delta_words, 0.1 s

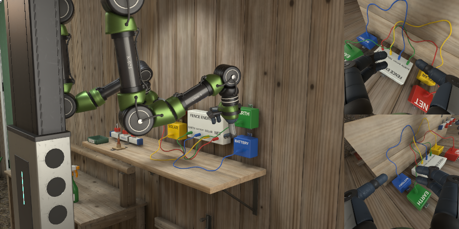R 181 301 1441, -16 73 67, -41 -66 62, 56, tips 0 -37 134, 12 35 135, -12 36 135. L -36 301 1695, 61 79 10, -66 44 60, 55, tips 0 37 134, 12 -36 135, -12 -36 135. Base. Camera 499, 0 17 99, 100 1 0

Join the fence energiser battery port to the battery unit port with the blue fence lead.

R left 1 away 1 tipaway 0t500500500i500500500m500500500 L left 1 down 1 tipaway 0 open 1t500501500i500500500m500500500 B500500500
